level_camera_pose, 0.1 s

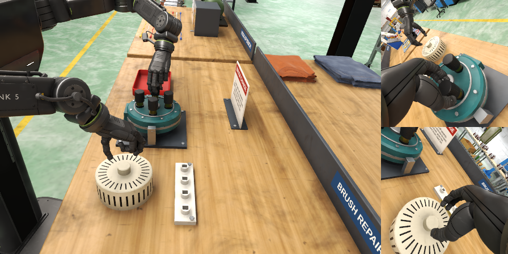R -131 436 516, 0 100 0, 91 0 41, 46, tips 12 10 104, 20 68 105, 6 69 105, -9 33 56, -18 32 50. L -86 421 845, 0 100 1, 20 -1 98, 28, tips 14 -20 104, 20 -61 105, 5 -60 105, -8 -36 47, -18 -35 43. Base. Camera 1435, 4 56 83, 100 -7 0
R467609379500600500591500541046t500500500i500500500m500500500r500500500l500500500 L478605461500600501520499598028t500500500i500500500m500500500r500500500l500500500 B500500500

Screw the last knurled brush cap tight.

L478605461500600500463500593037t499505500i499496500m500495500r500502504l500500502
